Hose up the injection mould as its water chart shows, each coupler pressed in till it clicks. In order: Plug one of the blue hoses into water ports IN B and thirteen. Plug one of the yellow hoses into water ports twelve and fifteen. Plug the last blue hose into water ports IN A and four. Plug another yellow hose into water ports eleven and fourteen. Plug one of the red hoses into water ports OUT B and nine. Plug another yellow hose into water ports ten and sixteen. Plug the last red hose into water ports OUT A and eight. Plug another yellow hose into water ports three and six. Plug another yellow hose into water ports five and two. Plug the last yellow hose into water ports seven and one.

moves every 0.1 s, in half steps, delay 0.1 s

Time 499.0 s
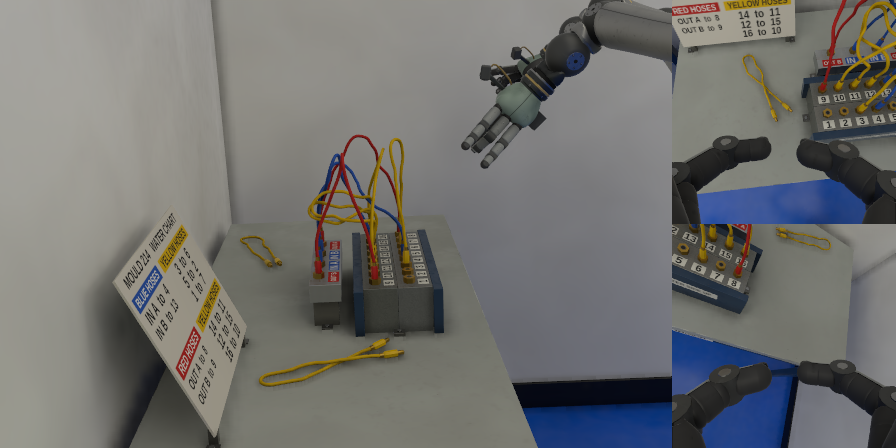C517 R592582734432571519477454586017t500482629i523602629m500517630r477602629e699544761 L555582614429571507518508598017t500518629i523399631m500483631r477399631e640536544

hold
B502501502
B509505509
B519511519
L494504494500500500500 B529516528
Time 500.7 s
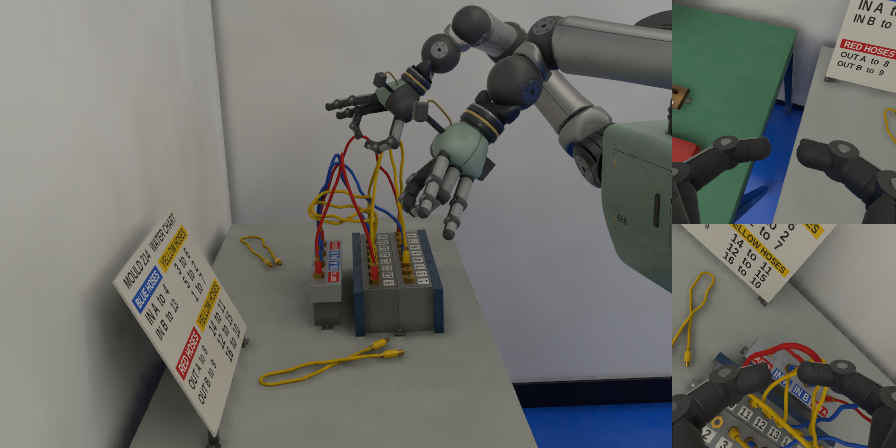C517 R502582642430571491444454569017t500482629i523602629m500517630r477602629e589544711 L516582517433570478477508597017t500518629i523399631m500483631r477399631e623536488

B510505509
hold
hold
hold
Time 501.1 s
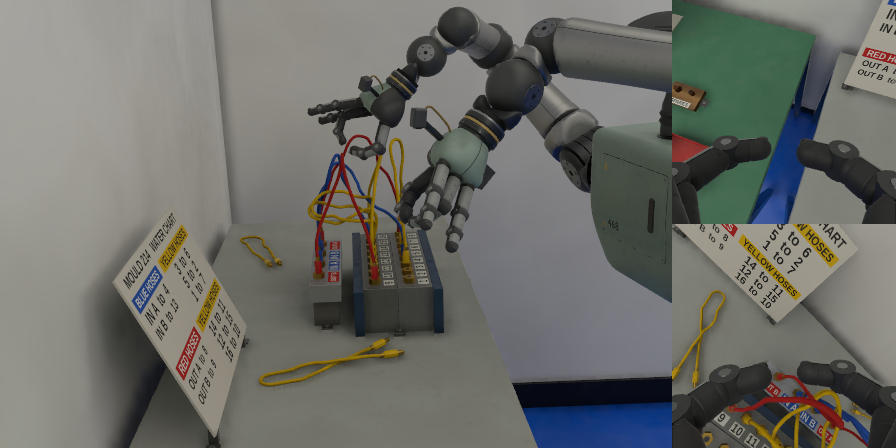C517 R497582632430571488442454567017t500482629i523602629m500517630r477602629e581544705 L515582508433570475473508596017t500518629i523399631m500483631r477399631e622536483

hold
hold
hold
hold
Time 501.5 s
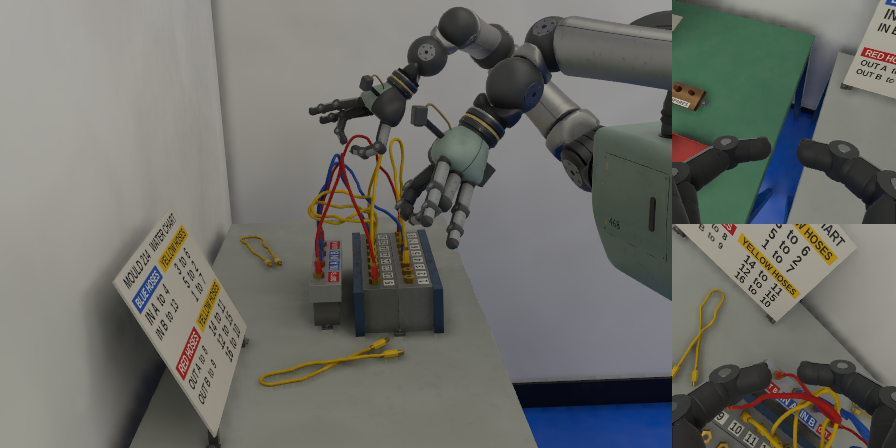C517 R497582633430571488442454567017t500482629i523602629m500517630r477602629e581544705 L515582509433570475473509596017t500518629i523399631m500483631r477399631e622536483

hold
R506518492504500488500
R505540480507502476500e482474455
R505558468511502466500e475462433
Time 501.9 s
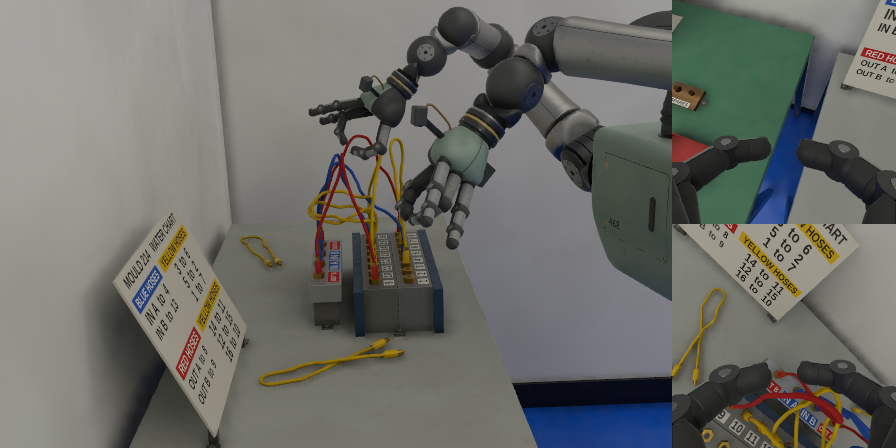C517 R497583633433573489440455567017t500482629i523602629m500517630r477602629e580543703 L515582509433570475473509596017t500518629i523399631m500483631r477399631e622536483

R508570462512502457500e463468419
R508580462512502455500e458472410 L502500498
R509588466512504457500e452488410
R509596470510504462500e445506418
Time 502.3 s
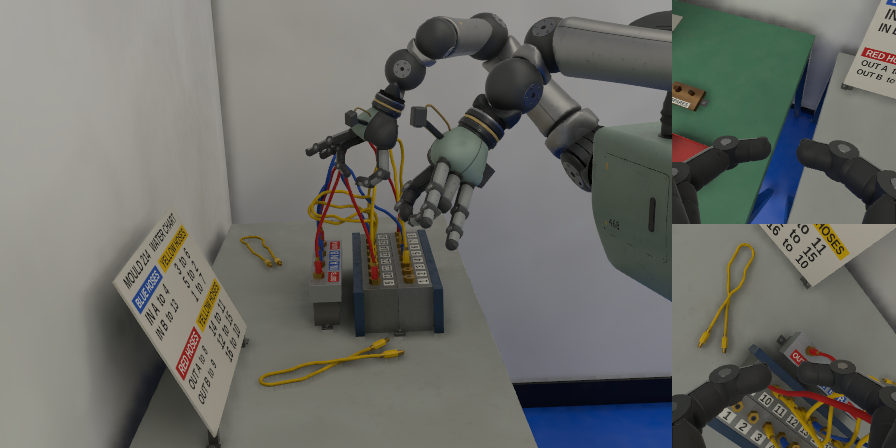C517 R499599625457590497430469564017t500482629i523602629m500517630r477602629e574536687 L514582509433570475473508596017t500518629i523399631m500483631r477399631e622536483

R507606476509502466500e449514428
R505614482507502470500e450524438
R506616488507502476500
R506622492505500480500
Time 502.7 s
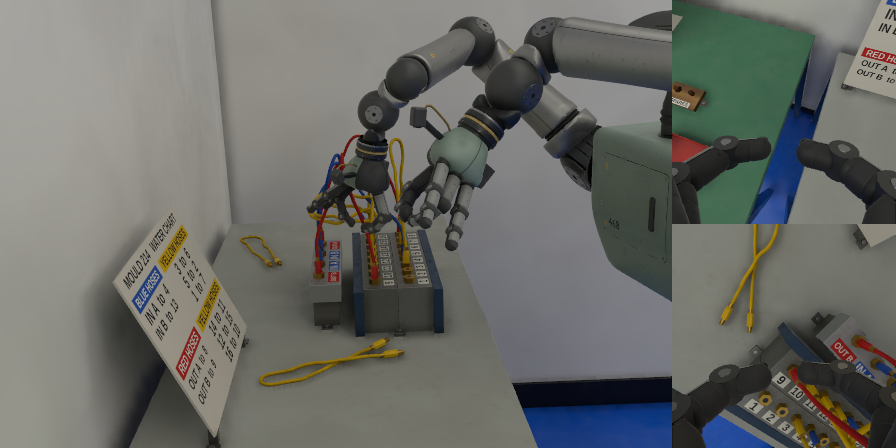C517 R500622620482598505425483564017t500482629i523602629m500517630r477602629e563539671 L514582509433570475473508596017t500518629i523399631m500483631r477399631e622536483

R506622494503500482500
R504616494503500484500
R504602496504500488500
R504578498504502490500
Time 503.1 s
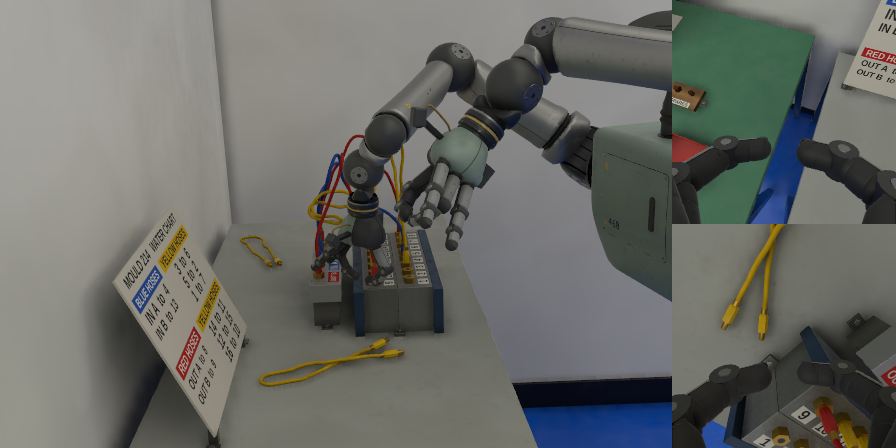C517 R501648618497599510423492564017t500482629i523602629m500517630r477602629e551551663 L514582509433570475473509596017t500518629i523399631m500483631r477399631e622536483

R504554498502502494500
R504528498500500498500
hold
hold
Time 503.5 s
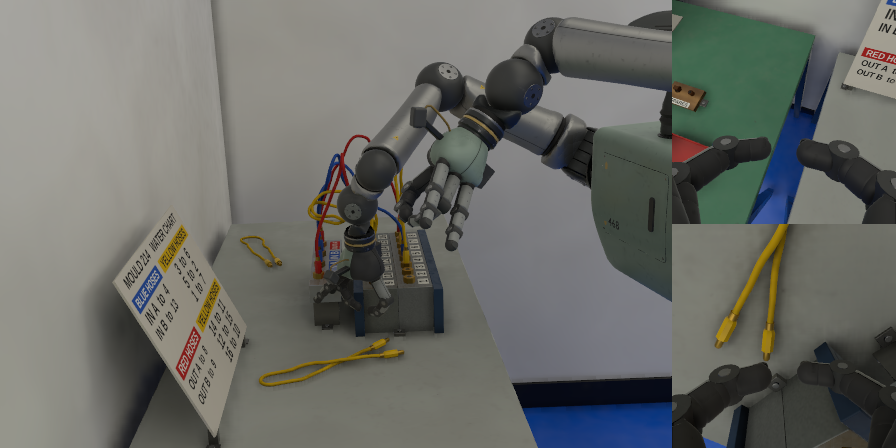C517 R502661617503599512423494564017t500482629i523602629m500517630r477602629e547558659 L514582509433570475473508596017t500518629i523399631m500483631r477399631e622536483

hold
hold
hold
R502520496
R504544490
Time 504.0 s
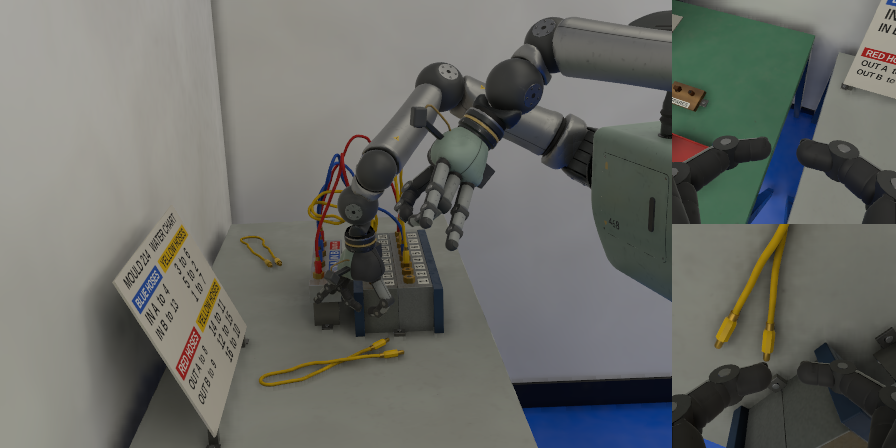C517 R502661617502599511423494564017t500482629i523602629m500517630r477602629e547558660 L514582509433570475473508596017t500518629i523399631m500483631r477399631e622536483

R504556488500502500500
R502558488
R504554494
R504546498
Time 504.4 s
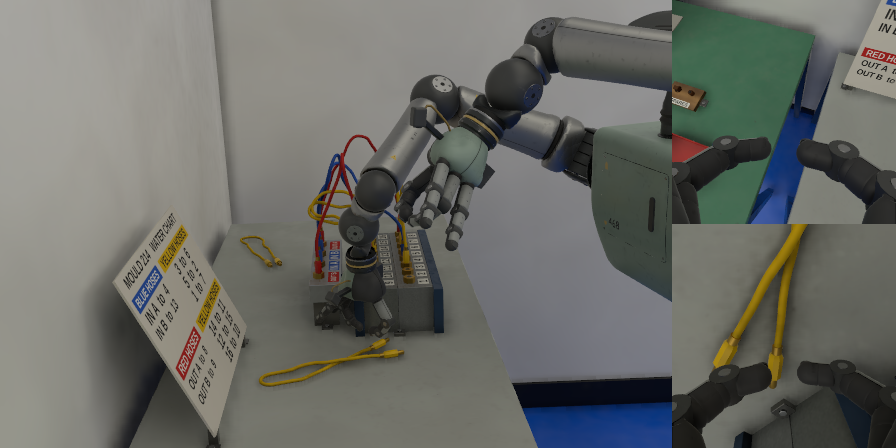C517 R502673615503599512424494565017t500482629i523602629m500517630r477602629e543565657 L514582509433570475473508596017t500518629i523399631m500483631r477399631e622536483

R502538500
R502532500
R504522500
R504516502
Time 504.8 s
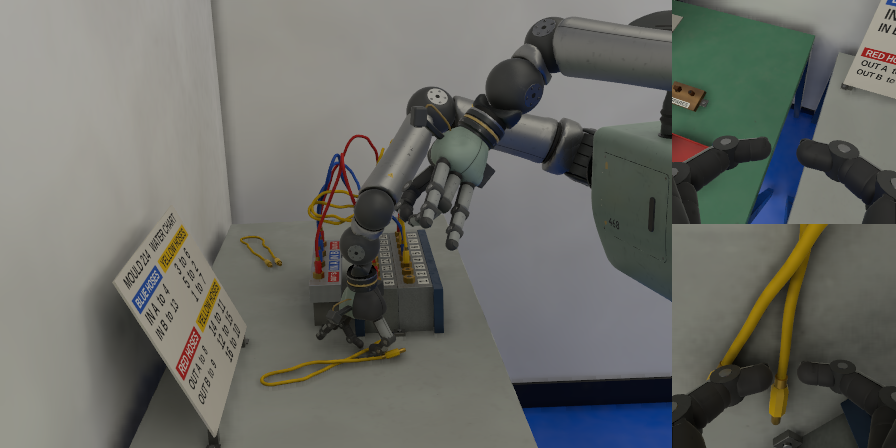C517 R502681614502599511424495565016t500483628i523602629m500517630r477602629e541570656 L515582509433570475473508596017t500518629i523399631m500483631r477399631e622536483

Rt500498502
Rm500500501
Rt500497503
R502506504
Rt500499503m500499501
R504508504t500503502m500496500
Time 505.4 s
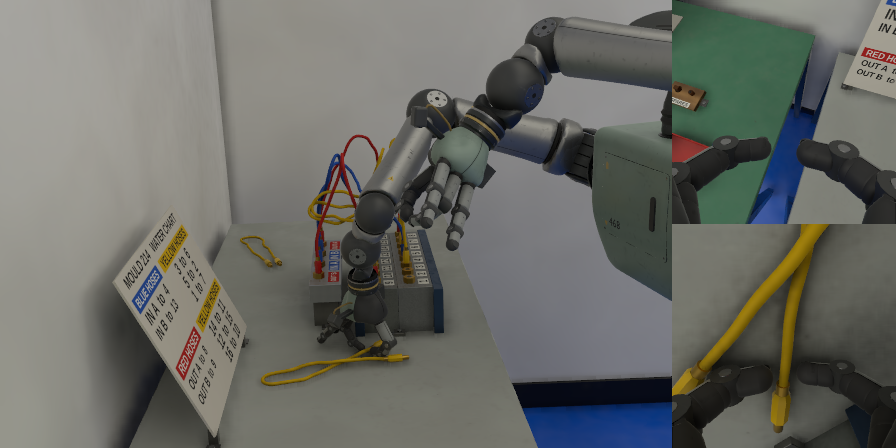C517 R502682614502599511424495565016t500483627i523602629m500517630r477602629e541571656 L515582509433570475473508596017t500518629i523399631m500483631r477399631e622536483

hold
Rt500503502m500496501
Rm500496501
Rt500502502m500496501
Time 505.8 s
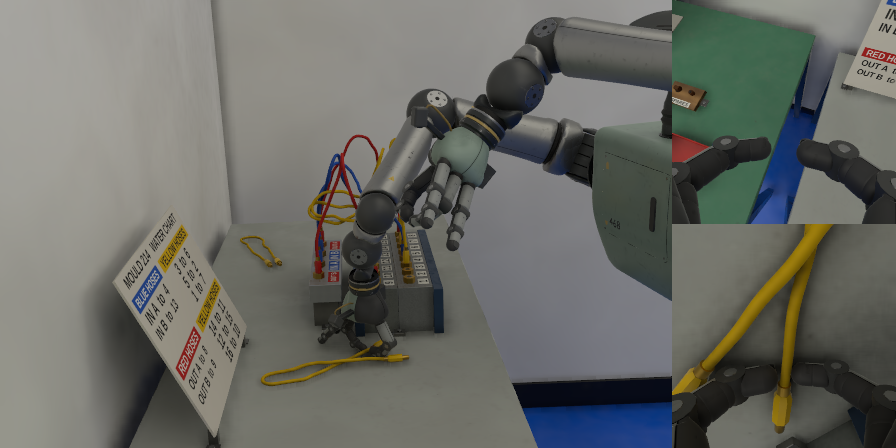C517 R502682614502599511424495565008t500487627i523602629m500512630r477602629e541571656 L515582508433570475473508596017t500518629i523399631m500483631r477399631e622536483

Rm500496501
Rt500502502m500496501
Rt500503502m500495501
Rm500495500
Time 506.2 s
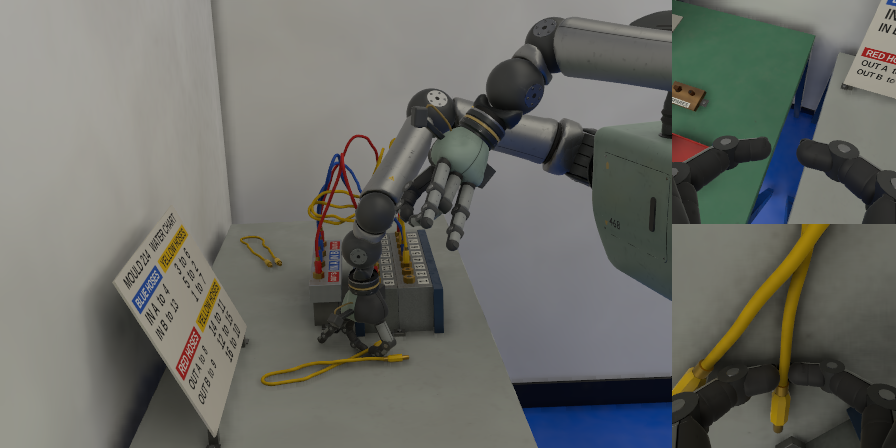C517 R502682614502599511424494565004t500488628i523602629m500510630r477602629e541571656 L515582508433570475473508596017t500518629i523399631m500483631r477399631e622536483

Rt500500501m500497499
Rt500502499i500496503m500494497r500496503
Rt500504498i500494505m500491495r500494505
Ri500494505r500494505
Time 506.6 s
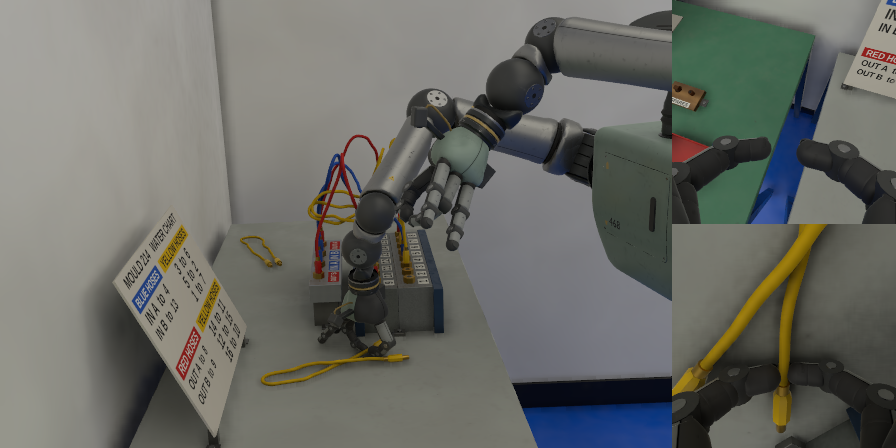C517 R502682614502599511424494565003t500489627i523600631m500510630r477600631e541571656 L515582508433570475473508596017t500518629i523399631m500483631r477399631e622536483

Ri500494505r500494505
Ri500494505r500494505
Ri500493505r500493505
Rr500493504
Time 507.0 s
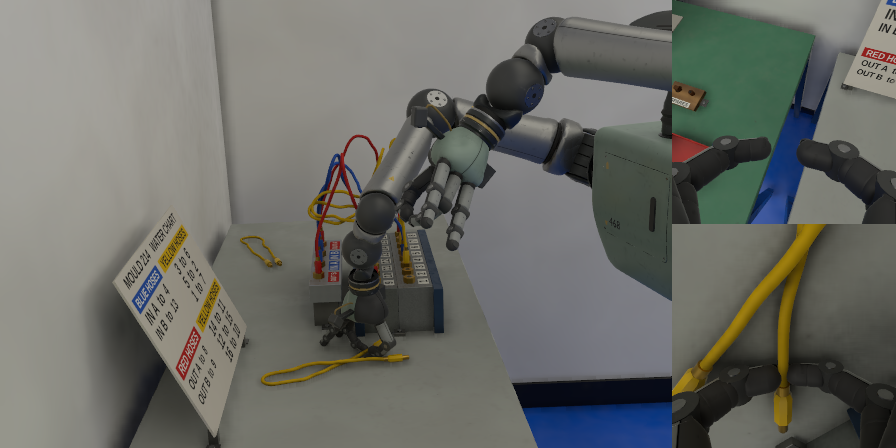C517 R502682614502599511424494565003t500489627i523596634m500509630r477593637e541571656 L515582508433570475473508596017t500518629i523399631m500483631r477399631e622536483

Rr500495503
Ri500493505r500493504
Rr500493504
R502506506m500490496 L502500502
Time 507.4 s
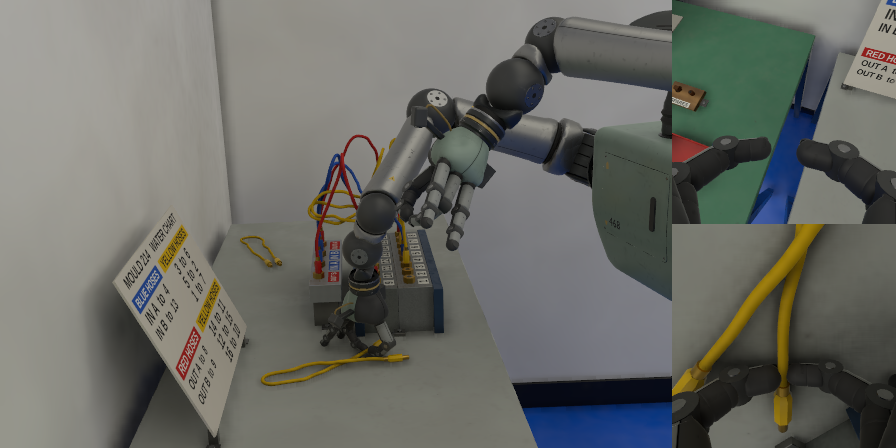C517 R502682614501599512424493565003t500489627i523595636m500509630r477589639e541571656 L515582508433570475473508596017t500518629i523399631m500483631r477399631e622536483

R502486504t500509495m500483489r500495503 L514512491502500496500
R504460504t500515491i500494504m500475481r500495503 L529526477504500490500
R502436502498502500500t500516489i500494504m500474479r500495502 L541538466505502486500
R504426502498502502500t500516489i500495503r500496502 L545544464507502484500
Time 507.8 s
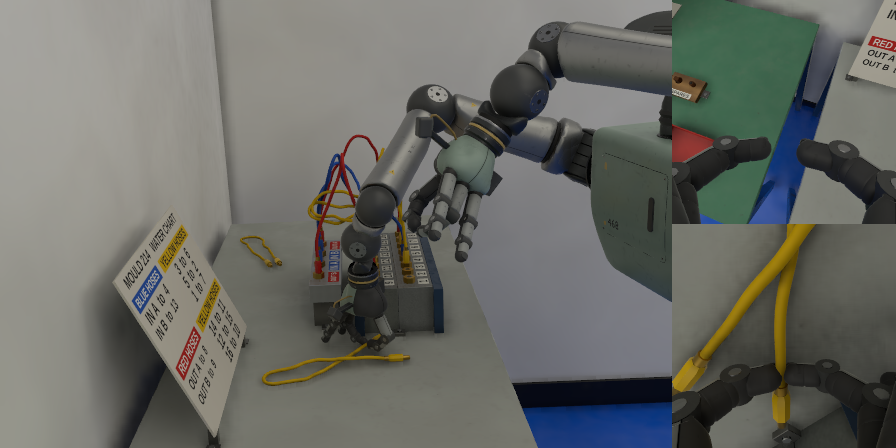C517 R502677615502599512424494565000t500489627i523589640m500507629r477584642e542569656 L518586505437574477474508596017t500518629i523399631m500483631r477399631e624538481

R504416504496502506500t500514491i500495503m500478483r500496502 L545546464507500482500
R502406506492504510500t500511494i500495503m500482488r500494503 L541548464505500482500
R500398508491506514500t500507497i500495503m500487493 L541548464505500482500
R500396508491508516500t500509495i500497501m500485490r500497501 L541546464505500484500
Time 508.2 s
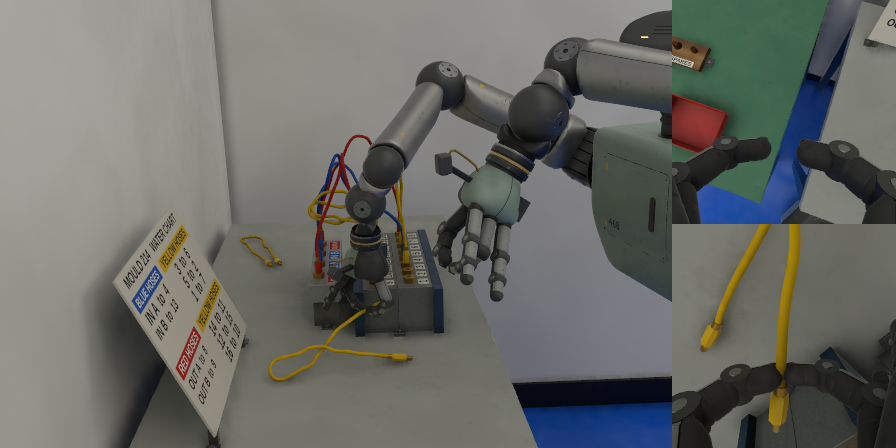C517 R502658615496600507426492567000t500489628i523583643m500507630r477578645e547558663 L528597497447583481475506597017t500518629i523399631m500483631r477399631e628543473

R502392508491508516500t500512493i500499500m500482487 L541546464507500484500
R502392506491506516500t500514491m500479484r500501499 L541546464507500484500e515522479
R502392506491508516500t500515490i500498501m500477482 L541548464505500482500
R502392506491508514500t500516489m500474480 L541546464505500482500
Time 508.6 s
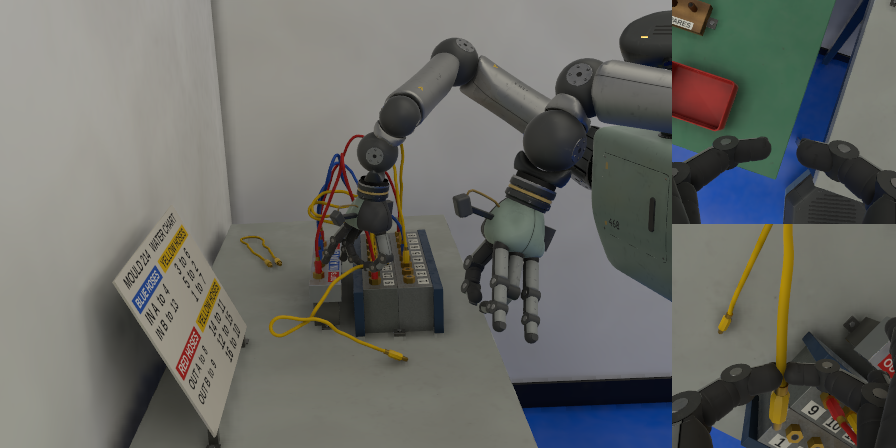C517 R502635616483599500431488571000t500490628i523581644m500507630r477576646e556548673 L536608489457589486476504597017t500518629i523399631m500483631r477399631e632549467

R502392506491508514500t500517488m500473478 L535540469505500486500
R500394506491510514500i500499500r500501500 L527532475504500488500
R502392504490512512500e540464508 L518518487502500492500
R502392504492512512500i500499500
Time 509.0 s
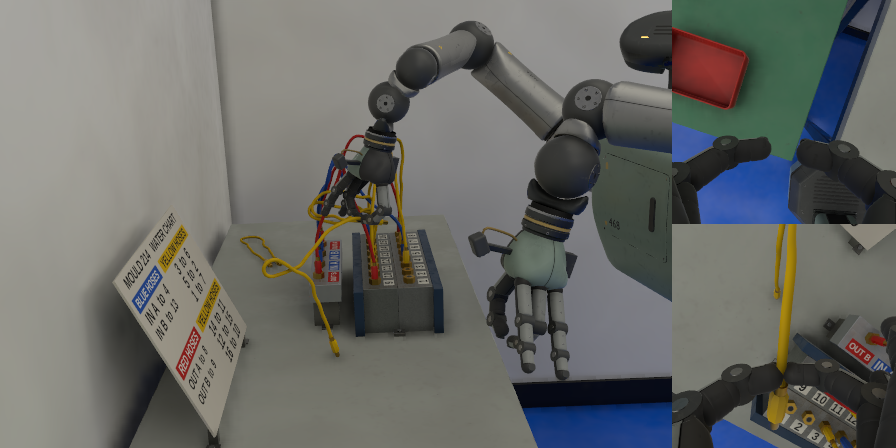C517 R502612617473596495438487577000t500490628i523579645m500507630r477578645e565540680 L543616483467594489477503597017t500518629i523399631m500483631r477399631e635554463

R502392504492512512500
R502394502492512512500e545458486 L502498502
R504394500492514512500e549454478
R506390496492514512500e543460472
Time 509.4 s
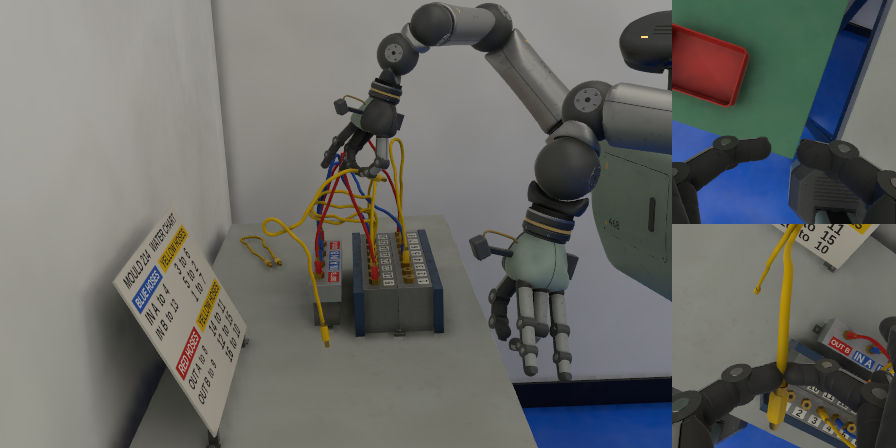C517 R502588618464593492447487583000t500490628i523578645m500507630r477578645e575532680 L543616483468594489477503597017t500518629i523399631m500483631r477399631e635555463

R513396483490514510500e533468467
R521402471490516508500e536466457
R532420451490516508500e542462446
R543440430492514506500e536468443
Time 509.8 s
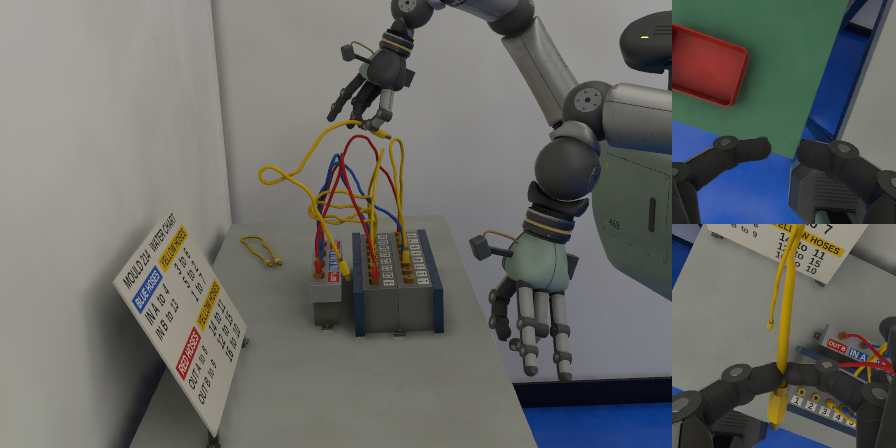C517 R505567613457590490457490590000t500490628i523578645m500507630r477578645e584524673 L544616483468594489477503597017t500518629i523399631m500483631r477399631e635555463

R553464416494512504500
R556484408494510500500e516484441
R556496408494508500500e524484439
R556500410496508500500e522486437
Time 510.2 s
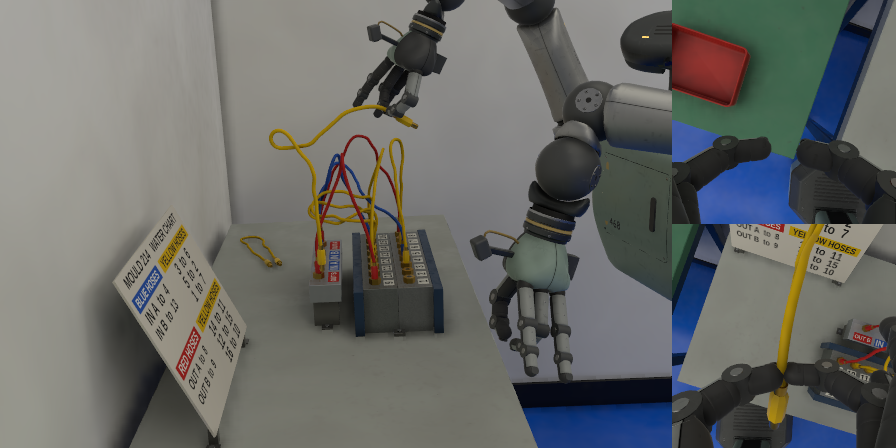C517 R516560594454588490466493594000t500490628i523578645m500507630r477578645e591518661 L544616483468594489477503597017t500518629i523399631m500483631r477399631e635555463

R559500414496508500500e514492437
R557498416494508498500e512496437
R553500420494508498500e526494437
R553500420496508500500e531496435
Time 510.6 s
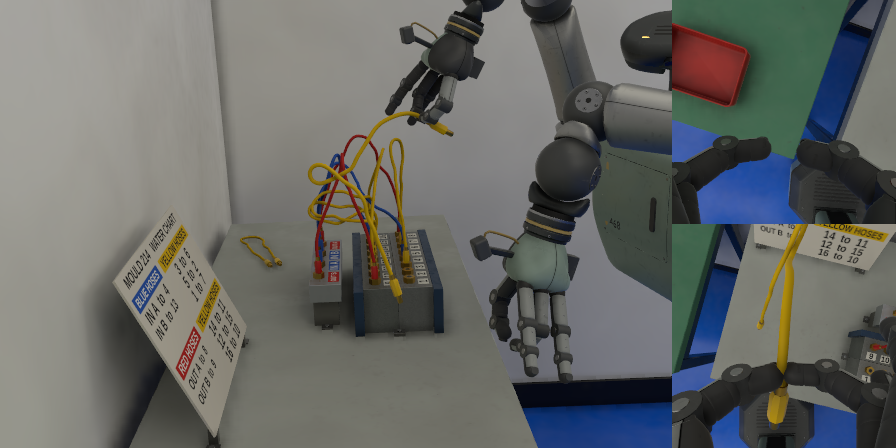C517 R529560574454588490472496596000t500490628i523578645m500507630r477578645e596516648 L544616483468594489477503597017t500518629i523399631m500483631r477399631e635555463

R553508422496508500500e521502435
R549518424496506498500
R540540436496506496500
R524560453496504496500
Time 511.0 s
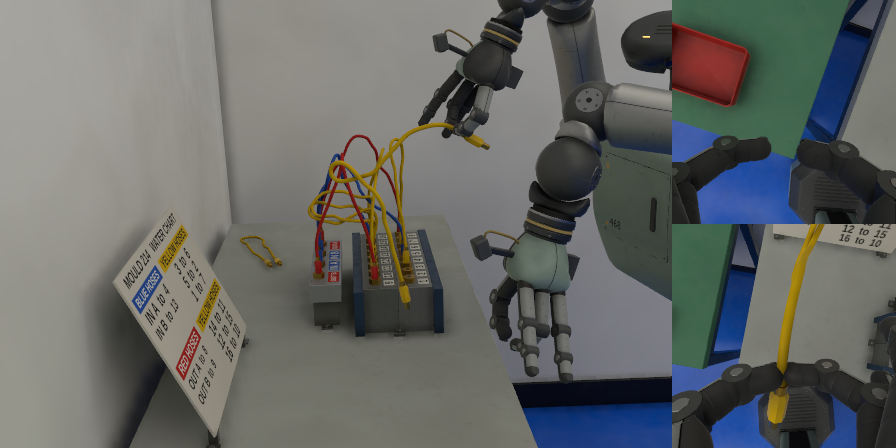C517 R540563557455589491477498597000t500490628i523578645m500507630r477578645e602516634 L544616483467594489477503597017t500518629i523399631m500483631r477399631e635554463

R509576474498502494500
R498582490500500494500
R492584498500500494500
R488586500500500492500
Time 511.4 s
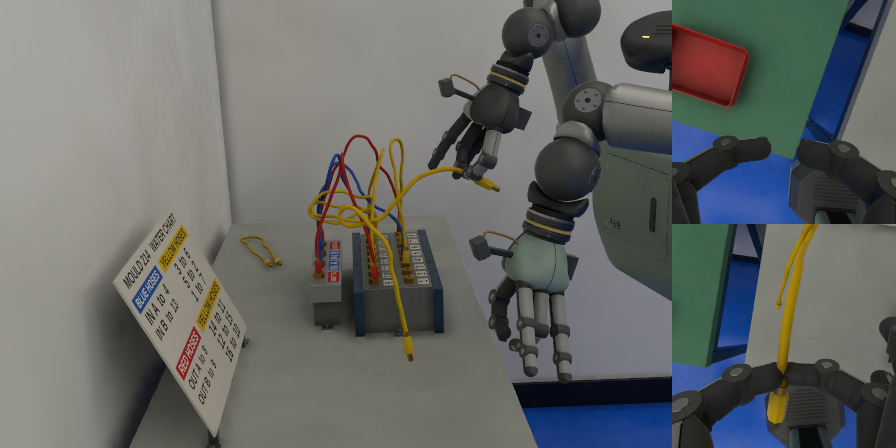C517 R541580552458590492479499598000t500490628i523578645m500507630r477578645e594519630 L543616483468594489477503597017t500518629i523399631m500483631r477399631e635554463

R482588503502500492500
R474590505502500490500
R470592505502500488500
R466592505502500488500
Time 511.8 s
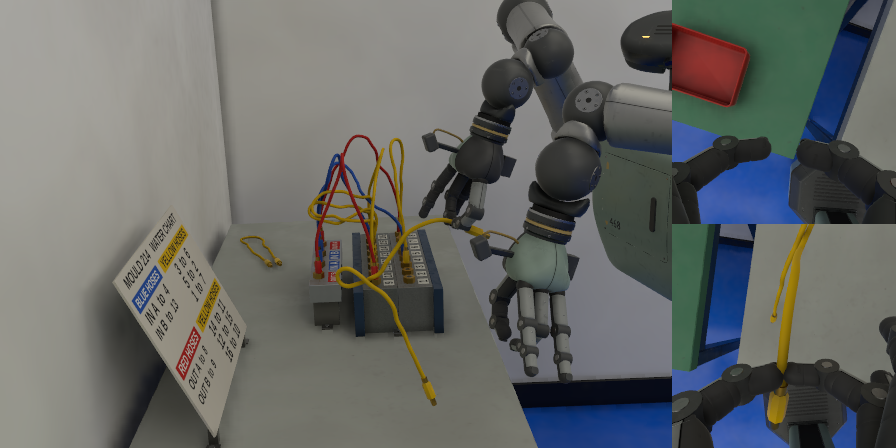C517 R536600551465593493480500598000t500490628i523578645m500507630r477578645e582525630 L544616483467594489477503597017t500518629i523399631m500483631r477399631e635554463

R466592507502498488500
R466592509502498488500
R469588515504496488500
R471590521503494486500
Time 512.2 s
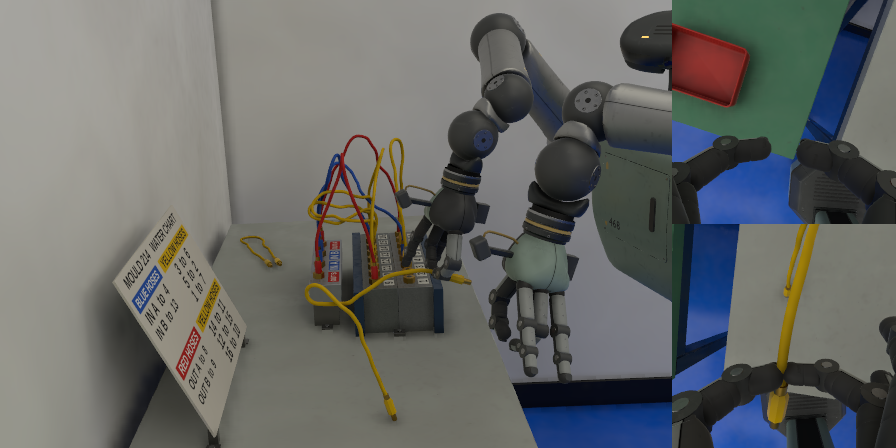C517 R528621553474596495479499598000t500490628i523578645m500507630r477578645e569534628 L544616483467594489477503597017t500518629i523399631m500483631r477399631e635554463

R475588527503492484500
R479586533505490484500t500515489i500499500m500475481r500499500
R481584537505488484500t500513492i500498501m500479485r500498501
R482582541503486484500t500510494i500496502m500483489r500496501
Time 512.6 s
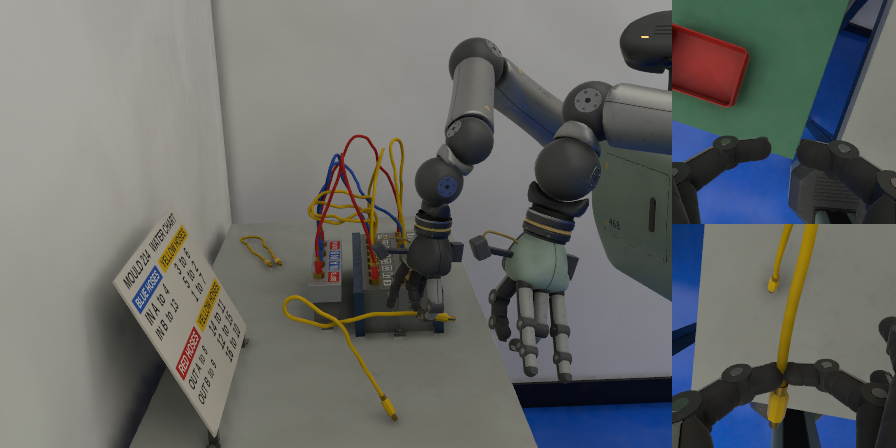C517 R523641558487599498472498596000t500490628i523577645m500507630r477577645e559545628 L544616483467594489477503597017t500518629i523399631m500483631r477399631e635554463

R480574549503484486500t500508496i500498501m500486492r500498501
R478568561504482488500t500508495i500500499r500501500
R477556571502480490500t500509495i500502499m500486491
R477546579502478492500e476526547
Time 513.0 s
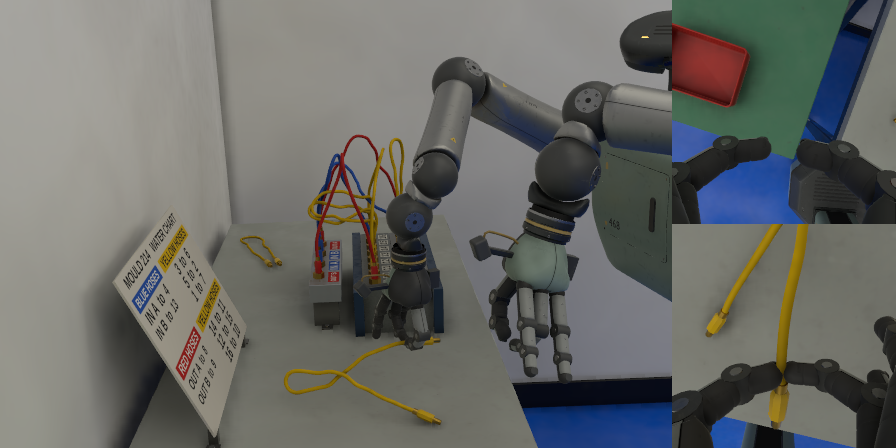C517 R518657569497600500460499592000t500490629i523575646m500507631r477576646e552553631 L544616483467594489477503597017t500518629i523399631m500483631r477399631e635555463

R475530585502476496500t500510494m500484490r500501499e476526559
R475520587500476500500t500512492i500501500m500482487e477528569 L502498504
R474516589500476500500t500514491m500479484e481526575 L499502522500500498500
R476516591500476500500t500515490m500477482e487526571 L494510548502500494500
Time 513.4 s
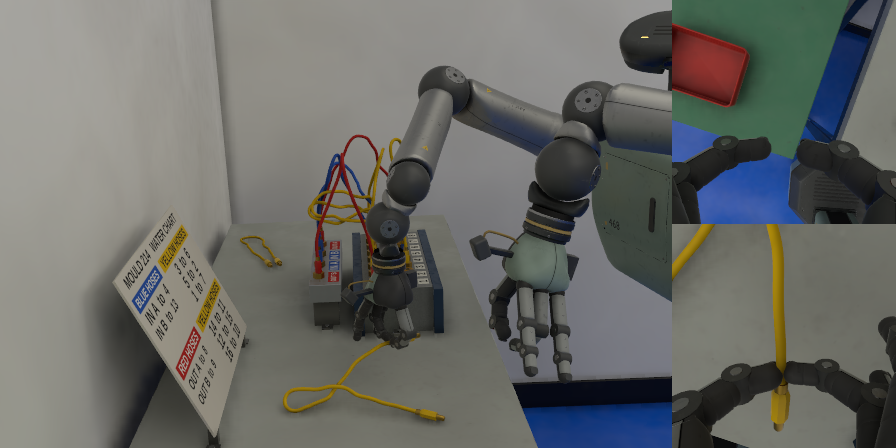C517 R512664587500600500444500583000t500490629i523578645m500507631r477577645e547559645 L544617483468594489476503597017t500518629i523399631m500483631r477399631e635555463

R476516589500476500500t500516488m500475479e493524566 L489516576502502490500e454460542
R475516585500478500500t500518487m500473477e496518558 L486520595501502486500e440450556
R481512571502482500500e500508540 L486520605501502486500e426460561
R486508553502486502500 L484522611501502486500e418474563
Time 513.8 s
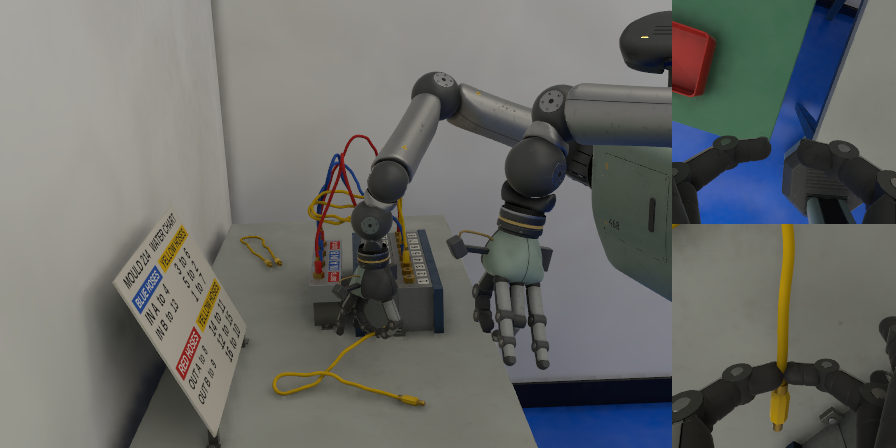C517 R506668605500600500431500572000t500490629i523578645m500507631r477577645e545563660 L540621500476597491478504597017t500518629i523399631m500483631r477399631e626547471

R493502528500492502500t500515489i500499500m500475481r500499501 L484526609501502484500e417482567
R500498510500496500500t500512492i500496501m500480486r500497502 L484526611503502484500e417490573
R502498502t500509495m500485491r500496502 L484530607503500486500e421498573
Ri500499500r500498500 L484536605503502484500
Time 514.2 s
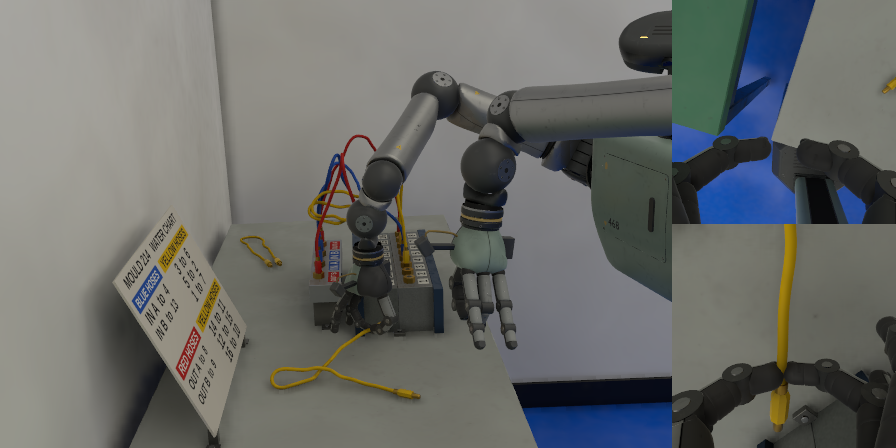C517 R504669610500600500427500568000t500490629i523575646m500507631r477576646e545563664 L536627524487599492479505598017t500518629i523399631m500483631r477399631e609542485

Rt500509494i500502500r500501499 L484544603503502484500
L484554597503502484500
Ri500502499r500503499 L483570585503502484500
L485580569503502486500
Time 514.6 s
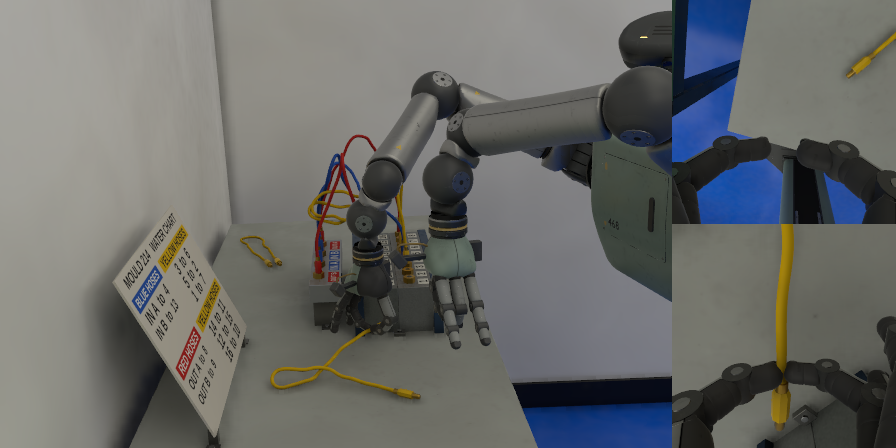C517 R504669610500600500427500568000t500490630i523577646m500507632r477576646e545563664 L532638546500600494481506598017t500518629i523399631m500483631r477399631e591546501

L492558540502500492500
L499522514502500498500
hold
hold
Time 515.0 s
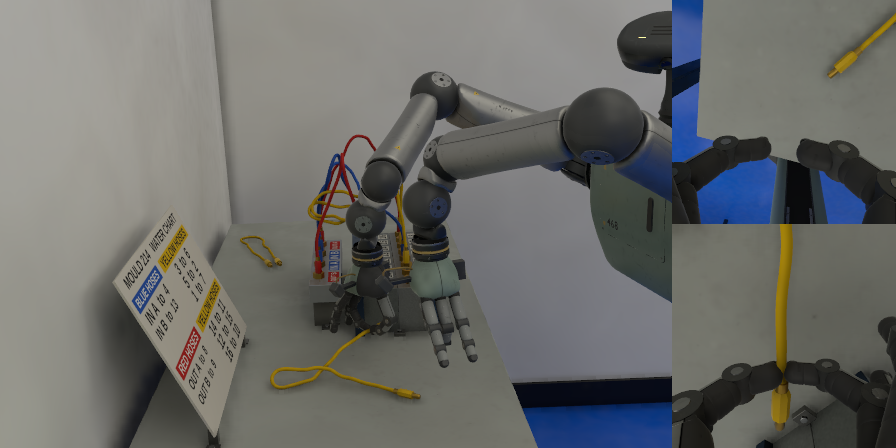C517 R504669611500600500427500568000t500490630i523577645m500507632r477577645e545563664 L530648554505600495482506598017t500518629i523399631m500483631r477399631e582553510

hold
hold
L500500500
R500498500 L500500498
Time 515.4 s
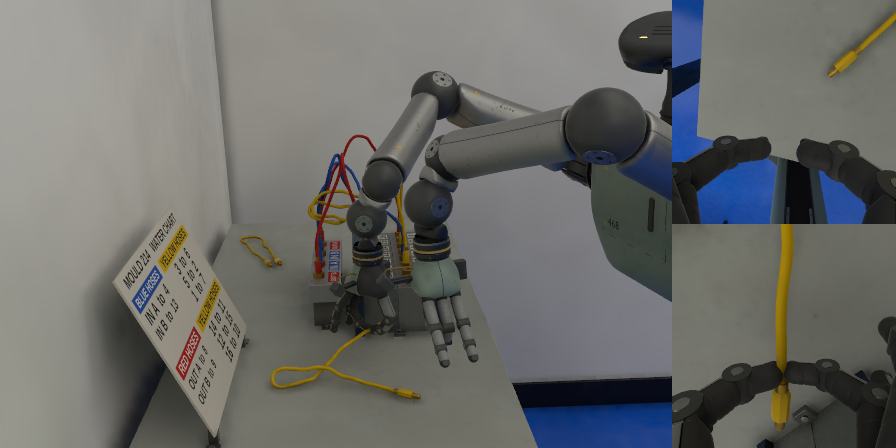C517 R504669610500600500427500568000t500490630i523577645m500507632r477577645e545563664 L530648553505600496482505598017t500518629i523399631m500483631r477399631e582553509

hold
hold
hold
L496532512500500496500
L493564526502500492500
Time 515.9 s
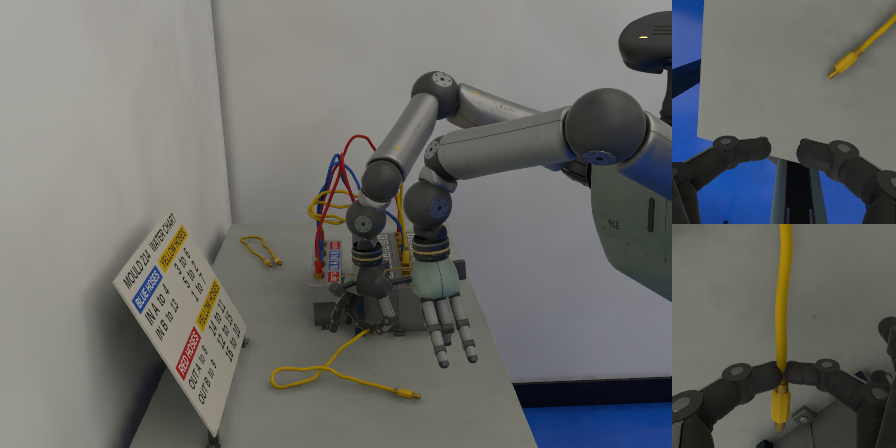C517 R504669610500600500427500568000t500490630i523577645m500507632r477577645e545563664 L530648553505600496482505598017t500518629i523399631m500483631r477399631e582553509

R500500500 L493566526502502490500
L495546518
L498522508500500498500
hold
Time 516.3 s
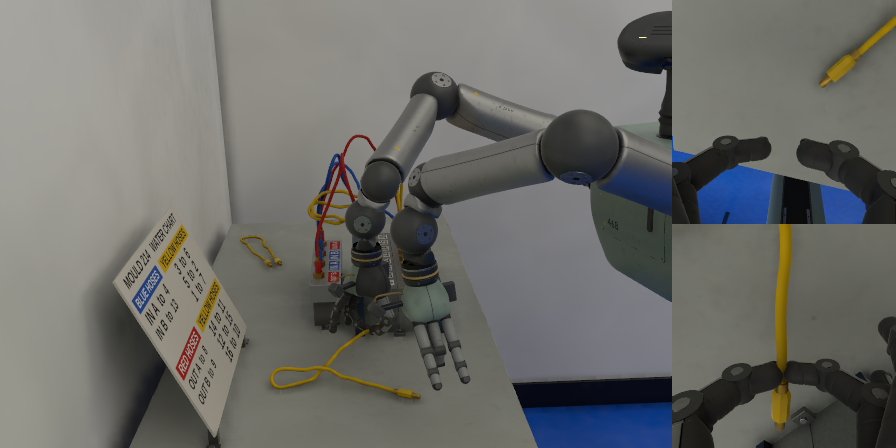C517 R503669610500600500427500568000t500490630i523577645m500507632r477577645e545563664 L528661558511599496483505598017t500518629i523399631m500483631r477399631e575561515

L504498500
hold
hold
hold
hold
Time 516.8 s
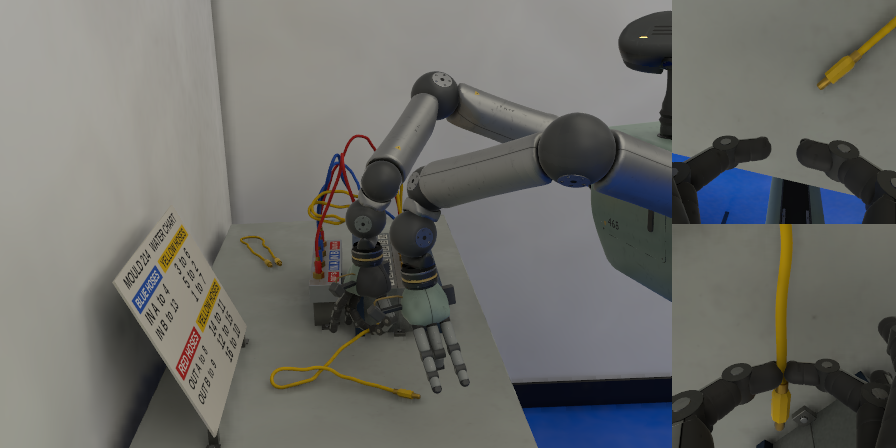C517 R504669610500600500427500568000t500490630i523577645m500507632r477577645e545563664 L528661558511599496483506598017t500518629i523399631m500483631r477399631e575562516

R504498498
hold
hold
hold
L488506510502510504500
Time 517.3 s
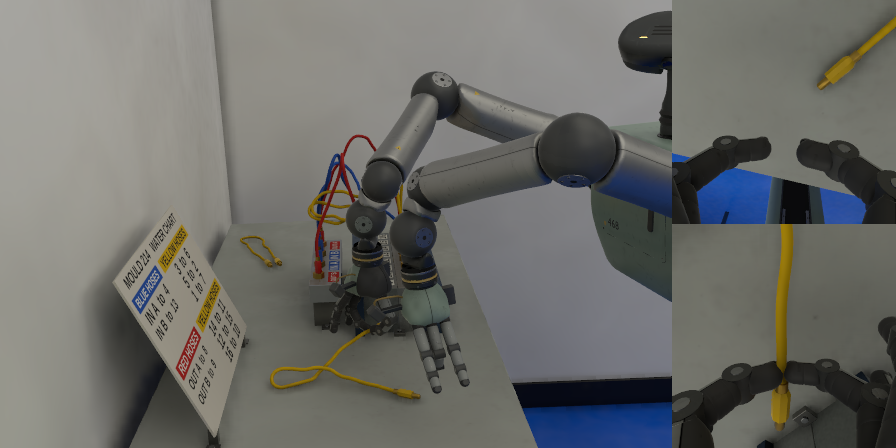C517 R504669610500600500427500568000t500490630i523577645m500507632r477577645e545563664 L528661558511599496483506598017t500518629i523399631m500483631r477399631e575562516

L473514523504522506500
L459520534506532510500
R502498502 L450524542506538512500
L448526544506540512500
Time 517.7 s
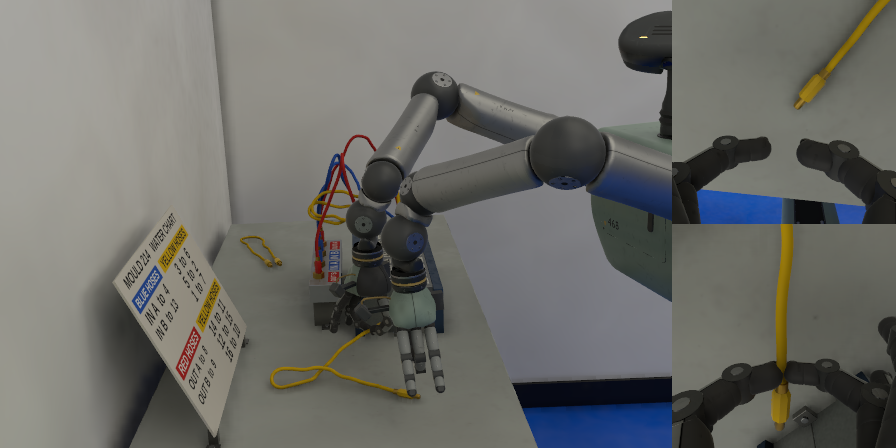C517 R504669610500600500427500568000t500490630i523577645m500507632r477577645e545563664 L521665564506600498501502600017t500518629i523399631m500483631r477399631e573563520

L452526542504538512500
L463530531502530512500
L475536521502520510500
L488544510502510506500
